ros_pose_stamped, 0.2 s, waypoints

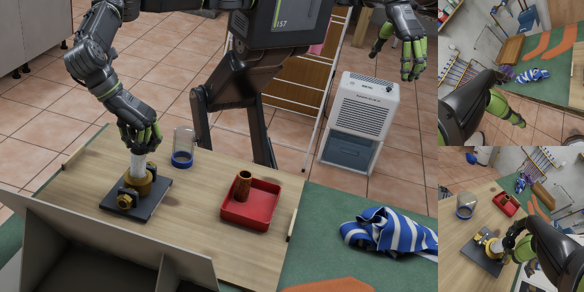R 396 -581 166, 1 1 -100, 55 84 2, 25, tips 14 28 123, 24 67 125, 6 69 125, -10 40 63, -21 39 57. L 505 -12 364, 0 0 -100, -100 0 0, 96, tips 15 12 123, 21 -106 124, 4 -106 125, -13 -107 122, -28 -104 102. Base. Camera 1204 -847 777, -71 41 -57, 42 90 12
right_pose: {position: {x: 0.3963, y: -0.5811, z: 0.1663}, orientation: {x: 0.286, y: 0.958, z: 0.009, w: 0.003}}
right_gripper: {position: 0.0248}
right_thumb: {thumb_x: 0.0138, thumb_y: 0.0280, thumb_z: 0.1233}
right_index: {index_x: 0.0243, index_y: 0.0670, index_z: 0.1252}
right_middle: {middle_x: 0.0057, middle_y: 0.0687, middle_z: 0.1250}
right_ring: {ring_x: -0.0097, ring_y: 0.0403, ring_z: 0.0634}
right_little: {little_x: -0.0209, little_y: 0.0393, little_z: 0.0573}
left_pose: {position: {x: 0.5046, y: -0.0118, z: 0.3635}, orientation: {x: 0.707, y: -0.707, z: -0.001, w: 0.000}}
left_gripper: {position: 0.0960}
left_thumb: {thumb_x: 0.0150, thumb_y: 0.0120, thumb_z: 0.1231}
left_index: {index_x: 0.0211, index_y: -0.1056, index_z: 0.1242}
left_middle: {middle_x: 0.0040, middle_y: -0.1062, middle_z: 0.1253}
left_ring: {ring_x: -0.0126, ring_y: -0.1069, ring_z: 0.1215}
left_little: {little_x: -0.0281, little_y: -0.1044, little_z: 0.1022}
base: {forward: 0.0000, left: 0.0000, turn_left: 0.000}

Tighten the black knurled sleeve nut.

right_pose: {position: {x: 0.3954, y: -0.5819, z: 0.1662}, orientation: {x: 0.486, y: 0.874, z: 0.010, w: 0.001}}
right_gripper: {position: 0.0098}
right_thumb: {thumb_x: 0.0172, thumb_y: 0.0473, thumb_z: 0.1175}
right_index: {index_x: 0.0223, index_y: 0.0540, index_z: 0.1222}
right_middle: {middle_x: 0.0059, middle_y: 0.0567, middle_z: 0.1212}
right_ring: {ring_x: -0.0097, ring_y: 0.0403, ring_z: 0.0613}
right_little: {little_x: -0.0204, little_y: 0.0392, little_z: 0.0561}
left_pose: {position: {x: 0.5050, y: -0.0118, z: 0.3633}, orientation: {x: 0.707, y: -0.707, z: -0.001, w: 0.000}}
base: {forward: -0.0001, left: 0.0000, turn_left: -0.001}
